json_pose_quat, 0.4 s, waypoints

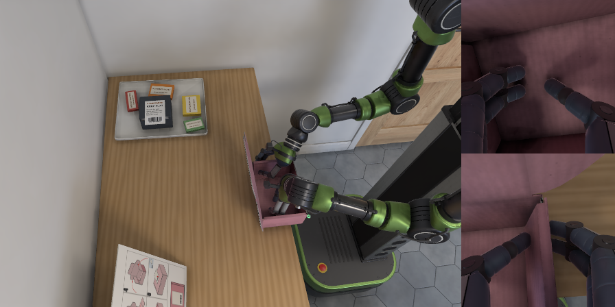R 491 -112 46, 63 -1 -78, -1 -100 0, 16, tips 0 -15 141, 12 17 143, -12 18 144. L 458 18 19, 23 1 -97, -26 -96 -7, 21, tips 0 16 142, 12 -23 147, -12 -21 144. Base. Camera 720 469 1123, -10 -52 -85, -99 13 4
{"right": {"position": [0.491, -0.112, 0.046], "rotation": [0.003, 0.943, -0.003, 0.333], "gripper": 0.016, "thumb": [0.000, -0.015, 0.141], "index": [0.012, 0.017, 0.143], "middle": [-0.012, 0.018, 0.144]}, "left": {"position": [0.458, 0.018, 0.019], "rotation": [0.020, -0.984, 0.136, -0.115], "gripper": 0.021, "thumb": [0.000, 0.016, 0.142], "index": [0.012, -0.023, 0.147], "middle": [-0.012, -0.021, 0.144]}, "base": [0.000, 0.000, 0.000]}

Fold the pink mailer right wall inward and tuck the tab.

{"right": {"position": [0.491, -0.116, 0.035], "rotation": [0.002, 0.954, -0.006, 0.299], "gripper": 0.001, "thumb": [0.000, -0.002, 0.136], "index": [0.012, 0.005, 0.140], "middle": [-0.012, 0.004, 0.140]}, "left": {"position": [0.456, 0.018, 0.008], "rotation": [0.016, -0.984, 0.135, -0.113], "gripper": 0.030, "thumb": [0.000, 0.023, 0.145], "index": [0.012, -0.022, 0.147], "middle": [-0.012, -0.022, 0.147]}}
